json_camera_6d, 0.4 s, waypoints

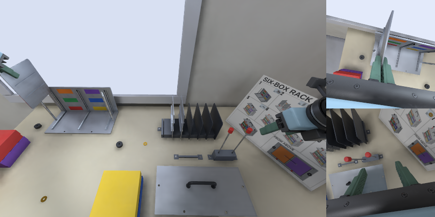R 344 68 393, 0 42 91, 100 0 0, 66. L -609 -137 529, -1 35 94, 100 2 0, 3. Base. Head 0 44. Camera 591, 0 -72 -69
{"right": {"position": [0.344, 0.068, 0.393], "rotation": [0.001, -0.909, 0.416, 1.000, 0.001, -0.001], "gripper": 0.066}, "left": {"position": [-0.609, -0.137, 0.529], "rotation": [0.015, -0.935, 0.354, 1.000, 0.017, 0.004], "gripper": 0.003}, "base": [0.000, 0.000, 0.000], "head": [-0.001, 0.768]}

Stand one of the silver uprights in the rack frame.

{"right": {"position": [0.344, 0.068, 0.393], "rotation": [0.001, -0.909, 0.416, 1.000, 0.001, -0.001], "gripper": 0.066}, "left": {"position": [-0.609, -0.065, 0.597], "rotation": [0.019, -0.935, 0.354, 1.000, 0.017, -0.009], "gripper": 0.000}, "base": [0.000, 0.000, 0.000], "head": [-0.003, 0.768]}
